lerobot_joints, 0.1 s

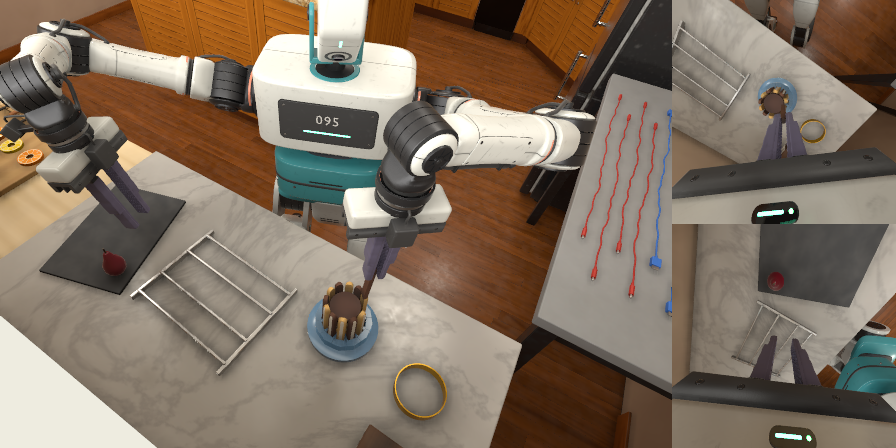R joints 138 65 -114 100 -56 98 132, 404 -308 1058, 0 23 -97, -100 9 2, 27. L joints 121 28 -91 80 -62 105 -105, 468 130 1100, 0 -6 -100, -33 94 -6, 9. Torso joints 288. Base. Camera 812 98 1618, -63 -6 -77, -15 99 5
{"right_j1.pos": 137.7, "right_j2.pos": 64.7, "right_j3.pos": -113.7, "right_j4.pos": 100.0, "right_j5.pos": -56.3, "right_j6.pos": 98.4, "right_j7.pos": 132.0, "right_grip.pos": 21, "left_j1.pos": 121.2, "left_j2.pos": 28.0, "left_j3.pos": -91.3, "left_j4.pos": 79.5, "left_j5.pos": -62.3, "left_j6.pos": 104.7, "left_j7.pos": -105.2, "left_grip.pos": 7, "t1.pos": 287.9, "forward.pos": 0.0, "left.pos": 0.0, "turn_left.pos": 0.0}

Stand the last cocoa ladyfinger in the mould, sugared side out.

{"right_j1.pos": 139.3, "right_j2.pos": 64.6, "right_j3.pos": -115.0, "right_j4.pos": 99.2, "right_j5.pos": -61.0, "right_j6.pos": 103.0, "right_j7.pos": 130.6, "right_grip.pos": 21, "left_j1.pos": 120.6, "left_j2.pos": 28.3, "left_j3.pos": -93.8, "left_j4.pos": 80.9, "left_j5.pos": -64.5, "left_j6.pos": 104.3, "left_j7.pos": -123.7, "left_grip.pos": 5, "t1.pos": 287.3, "forward.pos": -0.1, "left.pos": 0.0, "turn_left.pos": 0.0}
